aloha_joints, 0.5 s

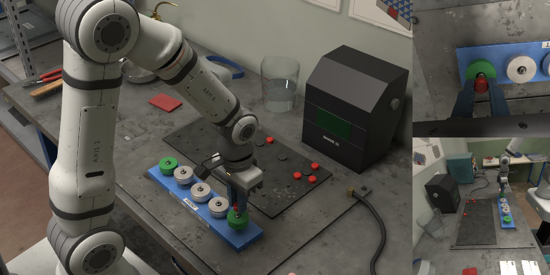R joints 12 9 137 0 34 -5, 392 -69 1009, 0 0 -100, 11 99 0, 19. Torso joints 559. Base. Camera -208 -612 1823, 55 57 -61, 69 -72 -5
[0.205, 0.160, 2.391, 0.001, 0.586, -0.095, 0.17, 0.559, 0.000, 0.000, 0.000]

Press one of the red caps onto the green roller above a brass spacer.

[0.204, 0.185, 2.400, 0.000, 0.554, -0.093, 0.00, 0.559, 0.000, 0.000, 0.000]
